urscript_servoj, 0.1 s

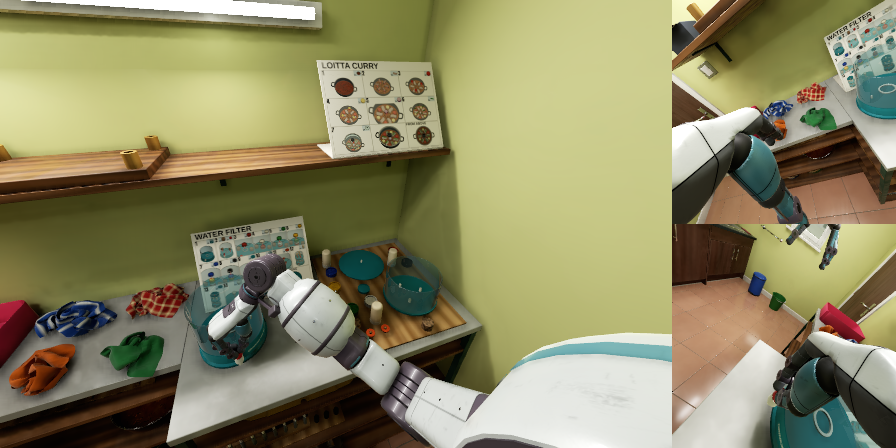R joints 34 16 -22 102 55 -93 -44, 603 -38 120, 0 0 -100, 18 98 0, 0, tips 22 47 153, 34 64 155, 9 64 154. L joints 22 64 -8 129 50 -81 38, 550 372 287, 0 0 -100, -100 0 0, 119, tips 21 13 152, 30 -130 154, 6 -130 154. Torso joints 558. Base. Head -33 31. Camera 118 -49 762, 72 -47 -52, -55 -84 0
servoj([0.5979, 0.2813, -0.3901, 1.7792, 0.9534, -1.6164, -0.7685]) # right
rq_move(255) # right
set_thumb([0.022, 0.047, 0.153]) # right
set_index([0.034, 0.064, 0.155]) # right
set_middle([0.009, 0.064, 0.154]) # right
servoj([0.3791, 1.1142, -0.1372, 2.2498, 0.8643, -1.4141, 0.6676]) # left
rq_move(0) # left
set_thumb([0.021, 0.013, 0.152]) # left
set_index([0.030, -0.130, 0.154]) # left
set_middle([0.006, -0.130, 0.154]) # left
set_torso([0.558])
set_base([0.000, 0.000, 0.0000])
set_head([-0.5780, 0.5420])

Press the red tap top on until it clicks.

servoj([0.5902, 0.2820, -0.3933, 1.7677, 0.9497, -1.6037, -0.7794]) # right
set_thumb([0.021, 0.051, 0.153]) # right
set_index([0.033, 0.065, 0.155]) # right
servoj([0.3838, 1.1122, -0.1407, 2.2482, 0.8634, -1.4161, 0.6669]) # left
